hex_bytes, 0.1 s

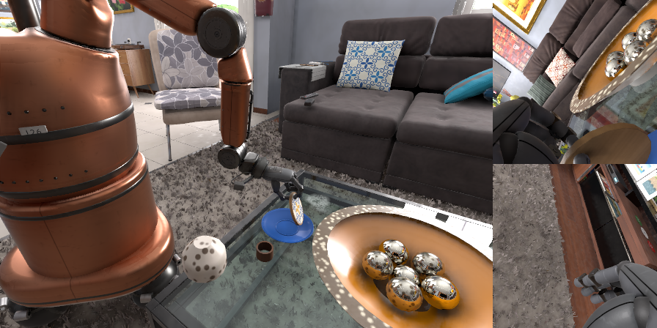R -437 264 237, 0 100 0, 15 0 -99, 81, tips 13 -10 103, 18 89 104, 3 90 105, -11 90 102. L 131 400 571, 45 88 -12, -85 47 23, 0, tips 14 -29 90, 16 -45 92, 6 -38 53, -8 -36 47. Camera 849, 0 45 89, 100 1 0

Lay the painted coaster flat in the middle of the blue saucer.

8008008008008008000008008008008008008008008008008008008008477F480A800800800FFB800800800800800800800800800800800800
